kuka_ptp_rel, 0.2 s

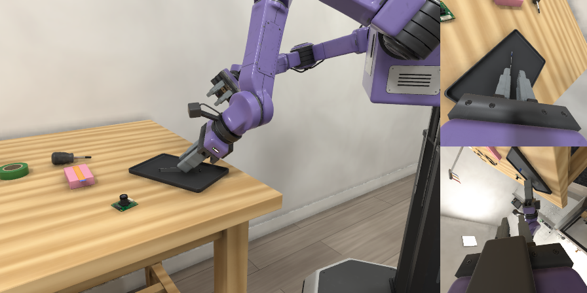R joints 74 21 89 83 -15 -26 51, 534 155 151, 6 98 -17, -65 -9 -75, 22. L joints 124 -7 -27 121 -49 60 -135, 533 363 30, 74 -1 -67, 27 -91 32, 18. Torso joints 704. Camera 220 990 309, 32 -89 -33, -94 -34 0

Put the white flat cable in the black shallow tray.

R: PTP_REL {A1 0.01, A2 0.03, A3 0.00, A4 0.06, A5 -0.01, A6 0.03, A7 -0.01}
L: PTP_REL {A1 2.26, A2 -0.41, A3 -0.54, A4 2.40, A5 -1.26, A6 0.46, A7 0.05}
